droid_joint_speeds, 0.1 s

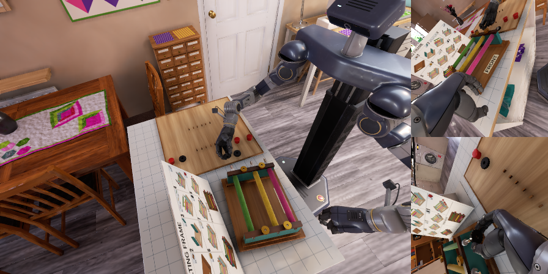R joints 65 37 -78 107 60 -53 110, 525 -82 951, 32 95 -4, 60 -24 -76, 29, tips 14 24 124, 24 68 125, 6 68 125, -10 43 56, -22 42 51. L joints 92 68 -69 102 98 -88 -43, 384 362 962, 0 0 -100, -64 77 0, 32, tips 15 -23 124, 24 -70 125, 6 -70 125, -10 -40 66, -21 -39 59. Torso joints 538. Base. Camera 805 379 1715, -25 -60 -76, -87 49 -10

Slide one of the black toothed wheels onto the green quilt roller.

[-0.38, -0.13, 0.06, -0.08, -0.38, 0.19, 0.28, 0.85, 0.000, 0.000, 0.000, 0.000, 0.000, 0.000, 0.000, 0.000, 0.000, 0.000, 0.000, 0.000, 0.000, 0.000, 0.000, 0.00, 0.00, 0.00, 0.01, 0.00, 0.00, 0.00, 0.67, 0.000, 0.000, 0.000, 0.000, 0.000, 0.000, 0.000, 0.000, 0.000, 0.000, 0.000, 0.000, 0.000, 0.000, 0.000, 0.000, 0.000, 0.000, 0.00]
